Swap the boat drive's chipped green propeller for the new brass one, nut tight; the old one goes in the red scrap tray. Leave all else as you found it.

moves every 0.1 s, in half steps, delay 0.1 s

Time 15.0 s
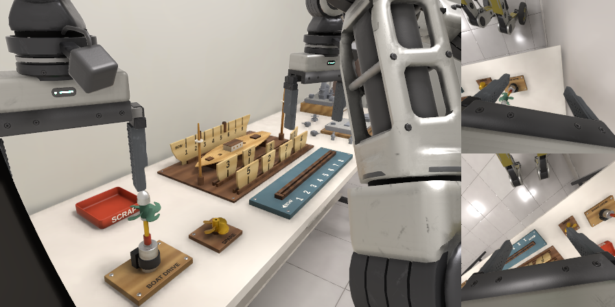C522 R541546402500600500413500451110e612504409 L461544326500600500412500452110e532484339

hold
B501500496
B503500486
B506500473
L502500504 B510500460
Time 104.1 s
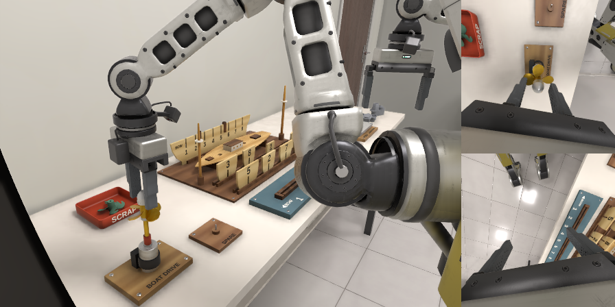C522 R595546436500600500400500509110e657504402 L462575379500600500568500426045e522481384

L502438501
L506420499500500500523
L509408497e544494495
L511416495500498500512e539502507
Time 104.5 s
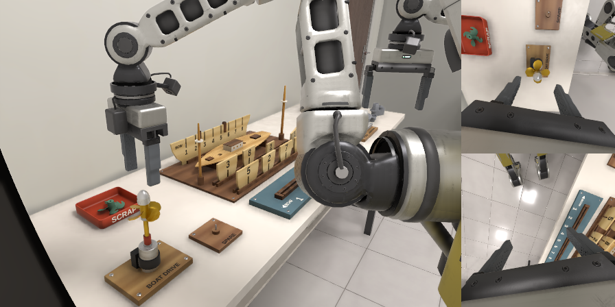C522 R595546436500600500400500509110e657504402 L463561379500600500568500426068e529479383

L509436497e526502505
L508462498
hold
hold
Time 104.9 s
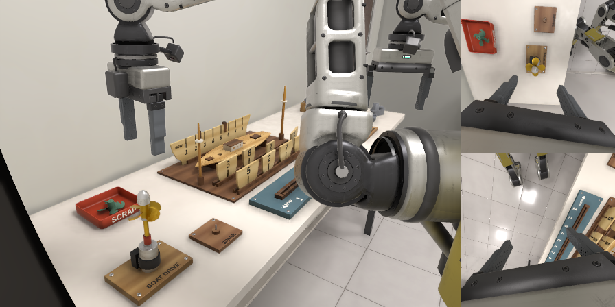C522 R595546436500600500400500509110e657504402 L465548378499600500568500427080e535479383

hold
hold
hold
hold
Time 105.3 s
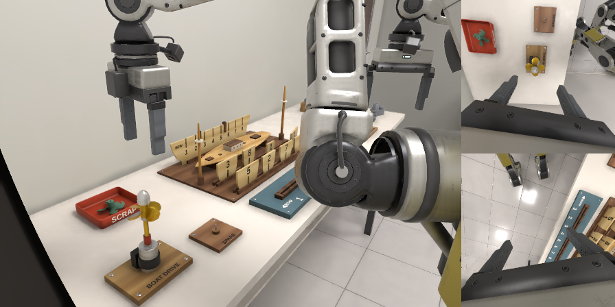C522 R595546436500600500400500509110e657504402 L465549378500600500568500427080e536479383

hold
hold
hold
hold
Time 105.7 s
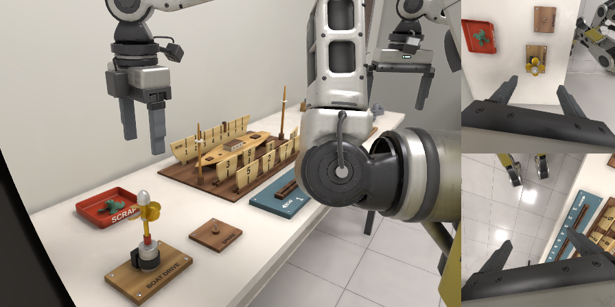C522 R595546436500600500400500509110e657504402 L465549378500600500568500427080e535479383

done
